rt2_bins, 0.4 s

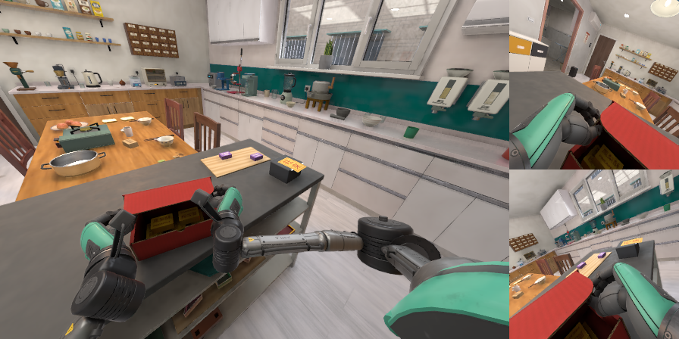R 541 -107 122, 84 34 -43, 45 -87 19, 0, tips 18 40 124, 24 58 126, 6 52 123, -10 43 56, -22 42 51. L 534 103 120, 84 -34 -43, -45 -87 -18, 1, tips 17 -41 124, 26 -59 127, 6 -54 123, -10 -43 56, -22 -42 51. Base. Head -25 25. Camera 140 -39 462, 76 -38 -53, -42 -91 5

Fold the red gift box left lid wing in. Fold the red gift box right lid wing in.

0 127 127 126 128 125 129 255 128 125 129 129 131 129 128 129 129 128 128 128 128 128 128 126 128 125 128 125 128 255 128 128 128 128 128 128 128 128 128 128 128 128 128 128 128 128 128 128 128 128
